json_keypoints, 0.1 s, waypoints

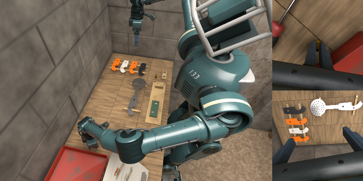R 352 -327 376, 0 0 -100, 0 100 0, 110. L 556 170 29, 0 0 -100, -35 94 0, 9. Base. Camera 326 524 878, 2 -66 -75, -100 -4 1
{"right": {"points": [352.3, -326.7, 495.7, 352.3, -391.6, 375.7, 352.3, -261.6, 375.8]}, "left": {"points": [555.3, 170.4, 148.6, 550.5, 183.5, 28.5, 560.7, 156.5, 28.6]}, "base": [0.0, 0.0, 0.000]}

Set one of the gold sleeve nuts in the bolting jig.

{"left": {"points": [542.1, 159.8, 196.0, 537.8, 168.9, 76.0, 544.9, 150.2, 76.0]}, "base": [-0.1, 0.0, 0.000]}
